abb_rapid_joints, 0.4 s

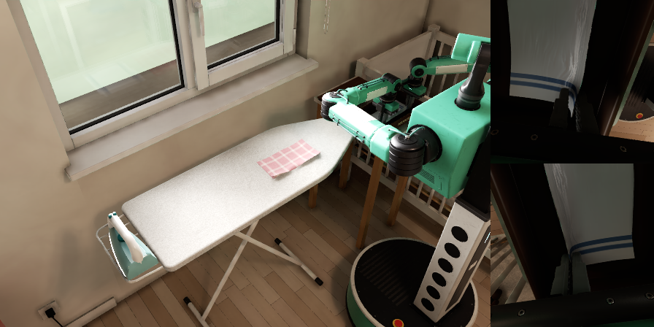R joints 70 71 -84 114 78 -81 -46, 492 -384 37, 0 -1 -100, 100 1 0, 3. L joints 81 -8 -98 80 83 -83 -1, 487 -190 35, 0 1 -100, -100 0 0, 11. Torso joints 619. Base. Camera -525 1293 1356, 60 -42 -68, -59 -81 -3
T_ROB_R: MoveAbsJ [70.1,70.6,-84.0,114.4,78.2,-81.3,-46.1], vmax, fine, tool0;
T_ROB_R: g_MoveTo 2.6;
T_ROB_L: MoveAbsJ [81.4,-7.7,-97.6,80.4,82.7,-82.6,-0.7], vmax, fine, tool0;
T_ROB_L: g_MoveTo 10.7;
Set_torso [618.8];
Set_base [0.0,0.0,0.0];

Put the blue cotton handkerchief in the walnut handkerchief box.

T_ROB_R: MoveAbsJ [70.1,70.6,-84.0,114.3,78.2,-81.3,-46.1], vmax, fine, tool0;
T_ROB_R: g_MoveTo 33.6;
T_ROB_L: MoveAbsJ [81.4,-7.7,-97.5,80.4,82.7,-82.6,-0.7], vmax, fine, tool0;
T_ROB_L: g_MoveTo 33.5;
